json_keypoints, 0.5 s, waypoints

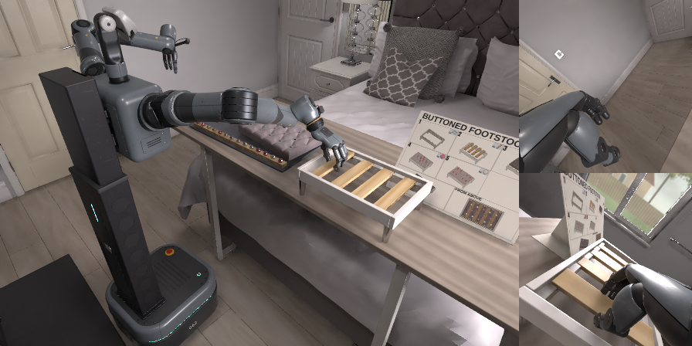R 466 -616 114, 7 -12 -99, -8 -99 12, 34, tips 17 23 123, 26 73 125, 6 74 124, -15 73 121. L 569 408 234, 1 1 -100, -47 -89 -1, 52, tips 17 -13 124, 27 -81 125, 6 -81 124, -16 -81 121. Base. Camera -493 -1081 767, 63 54 -56, 64 -77 -2
{"right": {"points": [457.5, -600.9, 232.6, 468.0, -589.1, 110.7, 463.5, -642.4, 117.0], "thumb": [16.8, 23.0, 123.2], "index": [25.9, 73.1, 124.6], "middle": [5.6, 73.5, 124.1], "ring": [-14.9, 73.1, 120.7]}, "left": {"points": [567.7, 406.6, 353.6, 552.3, 376.2, 233.1, 585.6, 439.6, 234.2], "thumb": [16.9, -12.8, 123.6], "index": [26.7, -81.0, 124.7], "middle": [5.6, -80.9, 124.4], "ring": [-15.7, -81.3, 121.0]}, "base": [0.0, 0.0, 0.000]}

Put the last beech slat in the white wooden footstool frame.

{"right": {"points": [455.1, -618.7, 228.4, 467.3, -598.8, 109.1, 464.2, -637.7, 108.6], "thumb": [20.8, 55.8, 111.3], "index": [23.9, 52.6, 118.6], "middle": [5.6, 66.0, 122.1], "ring": [-14.9, 68.0, 119.7]}, "left": {"points": [567.4, 406.9, 353.7, 551.9, 376.3, 233.2, 585.4, 440.1, 234.3], "thumb": [16.8, -13.0, 123.6], "index": [27.1, -81.7, 124.7], "middle": [5.6, -80.7, 124.4], "ring": [-16.0, -81.4, 121.0]}, "base": [0.0, 0.0, 0.001]}
